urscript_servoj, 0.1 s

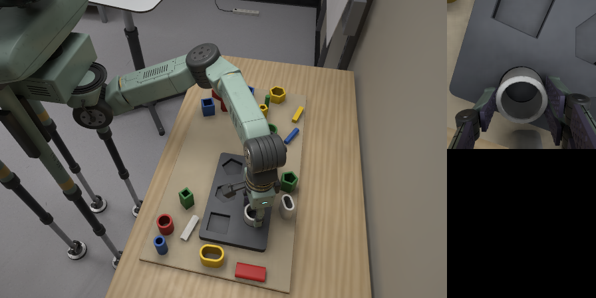R joints -20 109 86 84 71 96 94, 738 -224 69, 0 0 -100, -36 93 0, 50. Torso joints 588. Base. Camera 724 -618 820, -10 61 -79, 98 17 0
servoj([-0.3551, 1.9062, 1.5021, 1.4599, 1.2451, 1.6731, 1.6401])
rq_move(148)
set_torso([0.588])
set_base([0.000, 0.000, 0.0000])

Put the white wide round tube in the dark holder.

servoj([-0.3573, 1.9000, 1.5067, 1.4674, 1.2505, 1.6650, 1.6370])
rq_move(169)
